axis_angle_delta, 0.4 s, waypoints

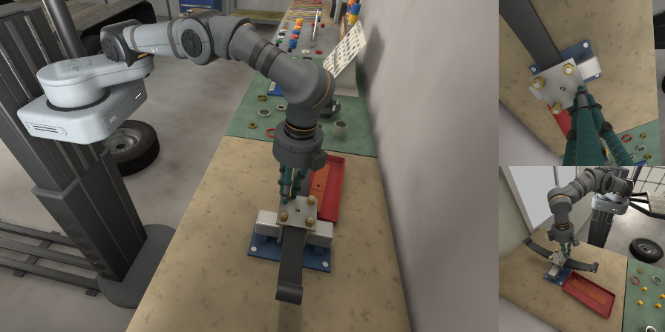R 641 -79 157, -1 1 -100, -95 -32 1, 18. Base. Camera 633 -539 669, -14 72 -68, 98 21 2

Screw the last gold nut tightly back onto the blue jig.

position: -0.1 0.0 0.0; rotation: 0.05 0.65 0.76 0.3; gripper: 0.9
base: 0.0 0.0 0.0
